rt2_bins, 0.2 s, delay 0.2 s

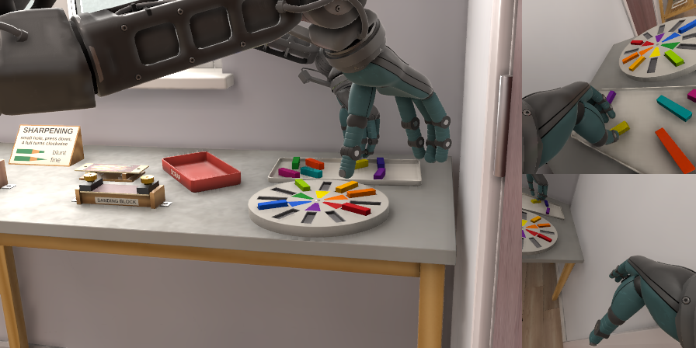R 301 -353 217, 0 0 -100, 96 29 0, 96, tips 15 -12 123, 21 106 124, 4 106 125, -13 107 122. L 534 267 45, 0 0 -100, -26 97 0, 23, tips 15 -28 125, 24 -65 125, 7 -66 126, -10 -40 66. Base. Camera -27 -1016 428, 25 92 -30, 96 -27 -4

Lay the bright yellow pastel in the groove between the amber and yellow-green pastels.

0 128 128 128 128 128 128 0 128 128 128 128 128 128 128 128 128 128 128 128 128 128 128 128 128 128 195 128 128 128 128 128 128 128 128 128 128 128 128 128 128 128
